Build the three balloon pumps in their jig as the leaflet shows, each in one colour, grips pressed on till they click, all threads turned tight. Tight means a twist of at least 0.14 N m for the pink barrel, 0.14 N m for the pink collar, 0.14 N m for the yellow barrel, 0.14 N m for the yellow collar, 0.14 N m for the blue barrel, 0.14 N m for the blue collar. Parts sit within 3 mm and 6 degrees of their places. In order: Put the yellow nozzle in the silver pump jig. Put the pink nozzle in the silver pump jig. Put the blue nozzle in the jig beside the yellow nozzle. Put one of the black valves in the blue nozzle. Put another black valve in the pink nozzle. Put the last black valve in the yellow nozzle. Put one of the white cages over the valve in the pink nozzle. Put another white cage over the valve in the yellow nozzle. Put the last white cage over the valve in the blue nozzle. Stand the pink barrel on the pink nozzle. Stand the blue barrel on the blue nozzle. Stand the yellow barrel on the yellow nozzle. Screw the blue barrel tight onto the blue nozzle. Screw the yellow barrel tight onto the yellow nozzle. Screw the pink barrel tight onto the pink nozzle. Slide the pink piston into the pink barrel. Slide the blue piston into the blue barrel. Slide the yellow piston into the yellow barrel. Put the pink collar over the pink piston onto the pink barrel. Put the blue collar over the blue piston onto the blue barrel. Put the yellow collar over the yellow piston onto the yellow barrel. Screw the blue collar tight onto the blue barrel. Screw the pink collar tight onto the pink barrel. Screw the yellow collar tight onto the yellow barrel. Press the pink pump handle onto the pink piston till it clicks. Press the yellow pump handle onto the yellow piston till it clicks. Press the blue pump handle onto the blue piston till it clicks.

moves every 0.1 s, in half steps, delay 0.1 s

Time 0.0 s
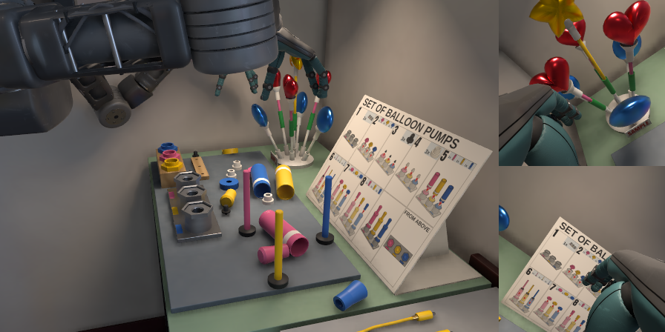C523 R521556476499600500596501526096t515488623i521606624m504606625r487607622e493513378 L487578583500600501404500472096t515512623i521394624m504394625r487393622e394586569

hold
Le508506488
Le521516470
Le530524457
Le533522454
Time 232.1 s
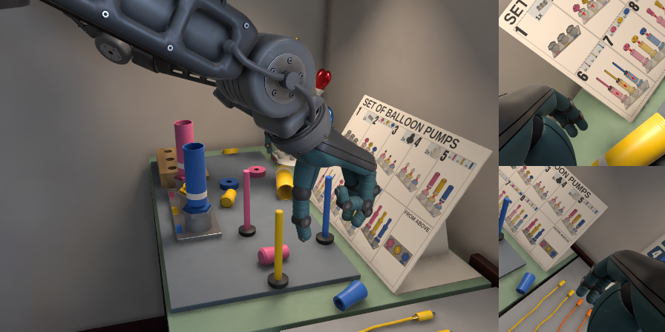C523 R522571367501600498587500550059t515510624i524584625m506584625r490540566e432477321 L520606527500598518400499502060t515491625i524416626m506416625r490460566e413536547

hold
L504484487t500502500i500498500m500498500
L509466473
L514446458498502499500
L511442459496502500500
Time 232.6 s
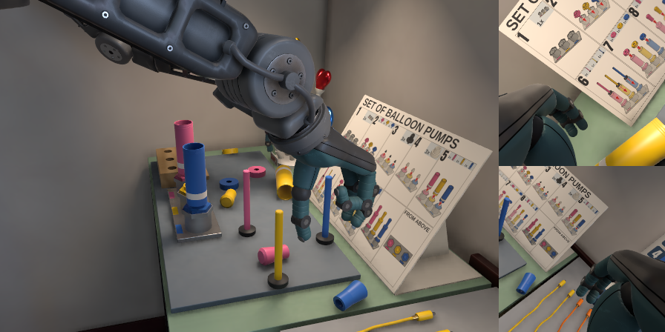C523 R522571367501600498587500550059t515510624i524584625m506584625r490540566e432477321 L521602523500598518400499502063t515492625i524415626m506414625r490460566e415535546

L504470487
L495510520
L488540539
L490544535
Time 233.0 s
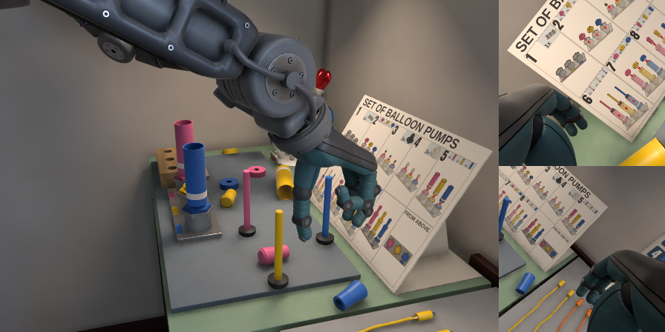C523 R523571367501600498587500550059t515510624i524584625m506584625r490540566e432477321 L522597521500599517400499503063t515492625i524414626m506414625r490460566e415535547

L495540524
L498534513
L498520504
hold
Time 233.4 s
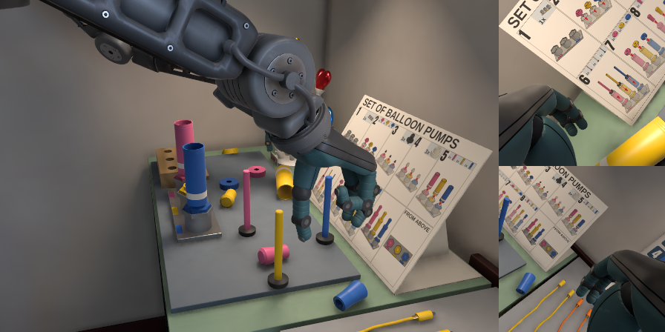C523 R522571367501600498587500550059t515510624i524584625m506584625r490540566e432477321 L520606527500599516400499503063t515492625i524414626m506414625r490460566e413536547

hold
hold
L499518493498500499500t501497500i500502500m500502500
L500534487t501485499i499507500m500508499r500500498
L498548481497502501500t501494500i500503500m500503500r500499500
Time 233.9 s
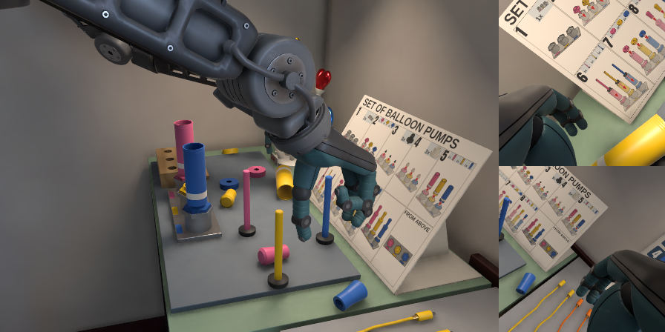C523 R522571367501600498587500550059t515510624i524584625m506584625r490540566e432477321 L520608526500599516400500503060t515491625i524415626m506415625r490460566e413537545

L500548482t500502500i500499500m500499500r500500501
L501548485
L501544489498500499500
L501538494t500502500
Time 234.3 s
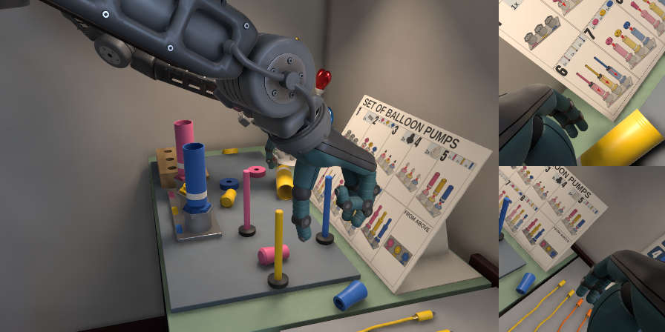C523 R522571367501600498587500550059t515510624i524584625m506584625r490540566e432477321 L520618522500599515400499504057t515489625i524416626m506417625r490460566e416537540

L500532500
L500526500
L500520500
L500510500
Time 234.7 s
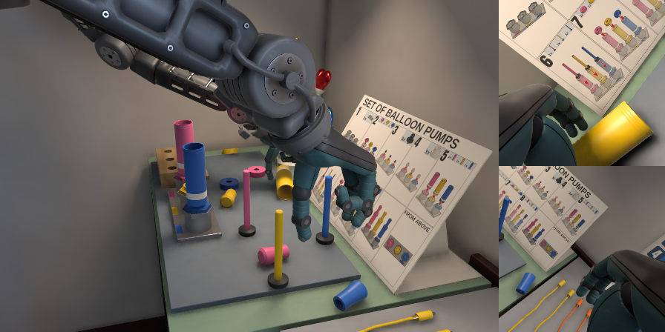C523 R522571367501600498587500550059t515510624i524584625m506584625r490540566e432477321 L520624522500599514400499504058t515490625i524416626m506416625r490460566e417537537

hold
hold
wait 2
Lt500495500i500505500m500505500
hold
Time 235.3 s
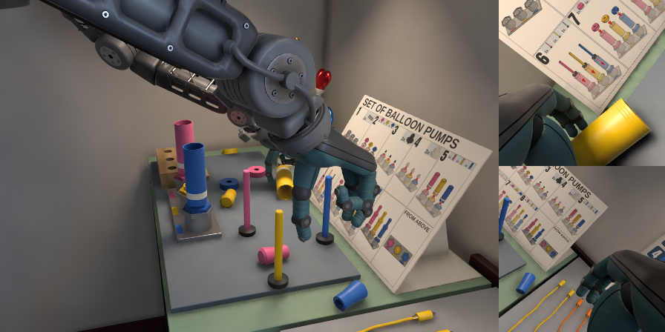C523 R522571367501600498587500550059t515510624i524584625m506584625r490540566e432477321 L520625522500599514400500504058t515490625i524416626m506416625r490460566e417537536

Li500505500m500505500
Lt500496500i500505500m500505500
Lt500496500i500505500m500505500
Lt500496500i500505500m500505500
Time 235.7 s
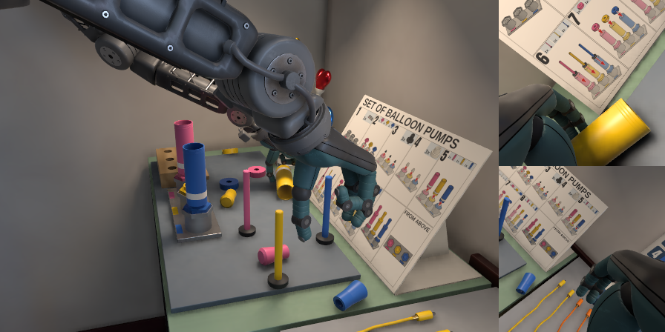C523 R522571367501600498587500550059t515510624i524584625m506584625r490540566e432477321 L520625522500599514400500504045t515484625i524423626m506424625r490460566e417537536

Lt500496500i500506500m500505500
Lt500494499i500503499m500502499
Lt501480496i499509498m500508497r500500497
Lt503467490i498514496m499513495
L500490500t503465489i498517496m499516495r500500497
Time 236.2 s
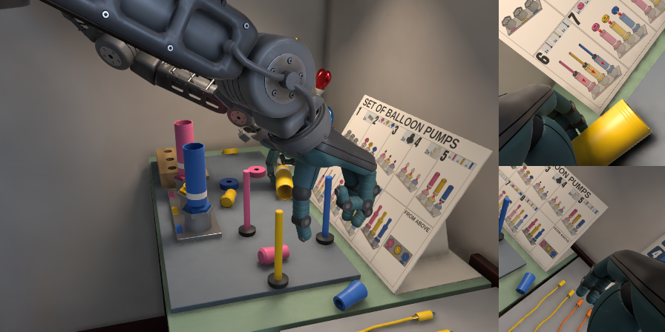C523 R522571367501600498587500550059t515510624i524584625m506584625r490540566e432477321 L520625522500599514400499504040t515481625i524426625m507426625r490460566e417537536

L500470500t503465488i498519495m499518494r500500497
L500444500r500500497e486498538
L501418498r500500497e484494546
L502394501r500500497e484490550
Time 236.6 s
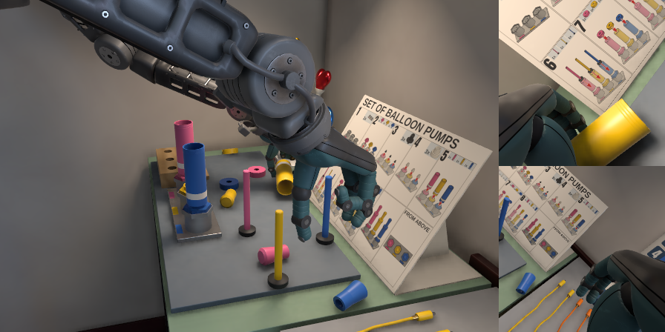C523 R522571367501600498587500550059t515510624i524584625m506584625r490540566e432477321 L520619522500599514400500503038t515480624i523427625m506427625r490460561e415537540

L501378498e488486548
L500368500r500499498e495480547
L500364500
L495364497504502500500
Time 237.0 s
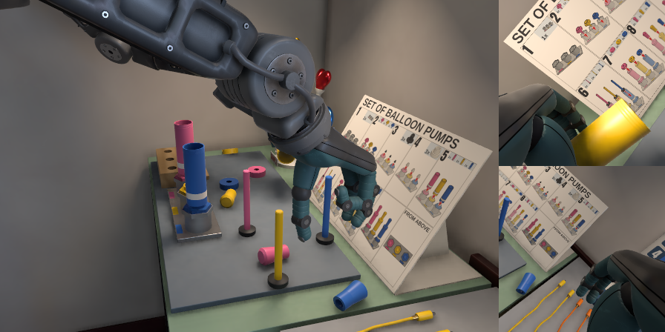C523 R522571367501600498587500550059t515510624i524584625m506584625r490540566e432477321 L520596522500599514400500504038t515480624i523427625m506427625r490459558e413535550

L484366488513508500500r500499499
L466390474528516498500
L446426460543524494500
L428466452553530492500r500499499
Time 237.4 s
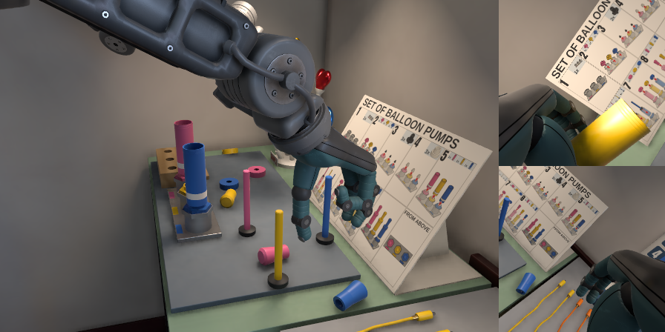C523 R523571367501600498587500550059t515510624i524584625m506584625r490540566e432477321 L516568519504596527401501511038t515480624i523427625m506427625r490458557e413530557

R498500499 L421490448557532488500e487500514
L421502448556532485500
L422506451556534481500
L422508451555534478500
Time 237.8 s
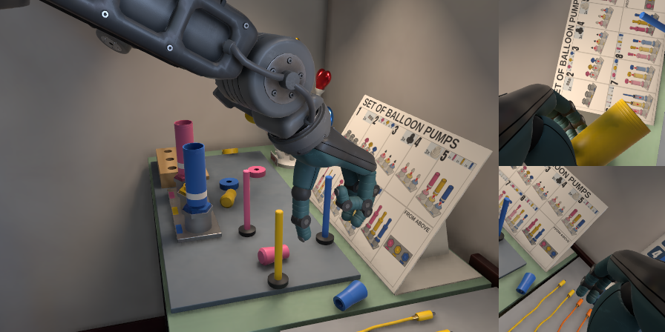C523 R522571367501600498587500550059t515510624i524584625m506584625r490540566e432477321 L503565511519581556405501531038t515480624i523427625m506427625r490457556e411531559

L420510454552532474500
L420508454550532471500
L422508455549532468500e479508506
L421508457548532465500e482506505
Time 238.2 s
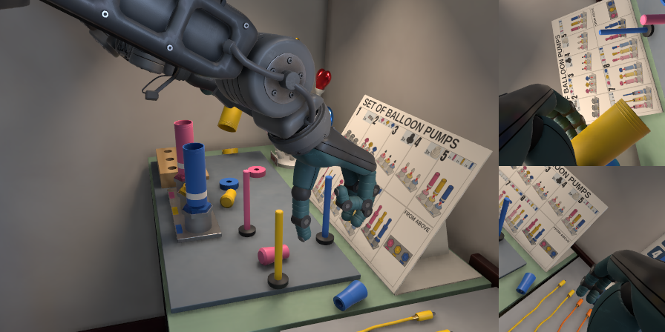C523 R522571367501600498587500550059t515510624i524584625m506584625r490540566e432477321 L487565502546551573415501553038t515480624i523427625m506427625r490457556e406533560

L423508458544532464500e483506503
L423514458542532460500e484510501
L424522461539532457500e487510496
L434544466533528460500
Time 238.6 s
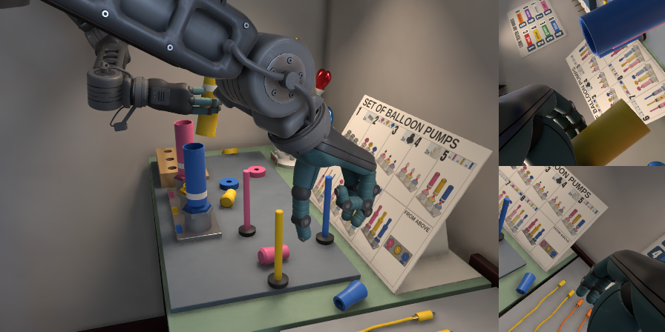C523 R522571367501600498587500550059t515510624i524584625m506584625r490540566e432477321 L472566493571513569430501571038t515480624i523427625m506427625r490457556e402535561

L451576474524522469500
L472594484516514481500
L487592494e495526460
L498574499e500520464
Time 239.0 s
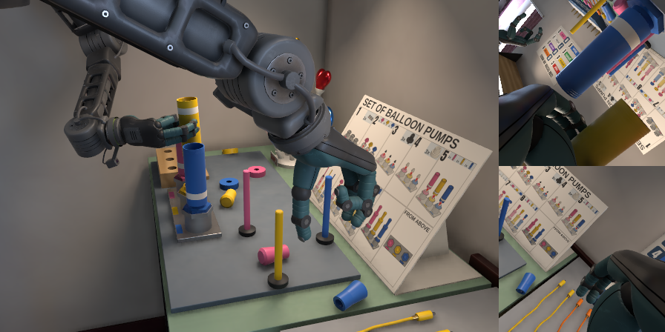C523 R522571367501600498587500550059t515510624i524584625m506584625r490540566e432477321 L462578487581484556443501582038t515480624i523427625m506427625r490457556e399539556

L502556501
L500536500
L499518502
hold
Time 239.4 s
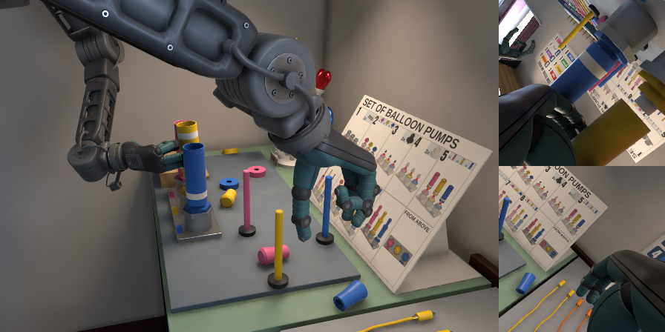C523 R522571367501600498587500550059t515510624i524584625m506584625r490540566e432477321 L461591487581483556444501583038t515480624i523427625m506427625r490457556e399543549

hold
hold
L501506498500500504500
L501512498500500509500
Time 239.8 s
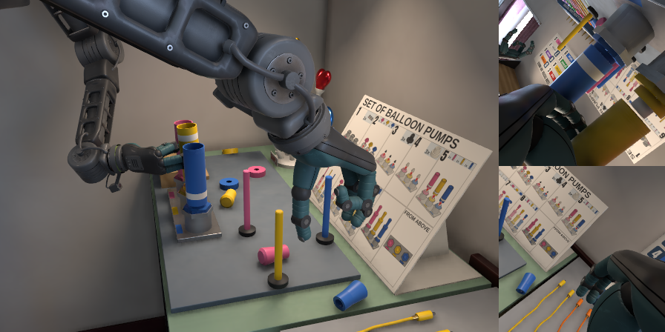C523 R522571367501600498587500550059t515510624i524584625m506584625r490540566e432477321 L461591487581483556443500582038t515480624i523427625m506427625r490457556e399543550

L501516498500500509500
L500516500
L500516500501500503500
L501512498
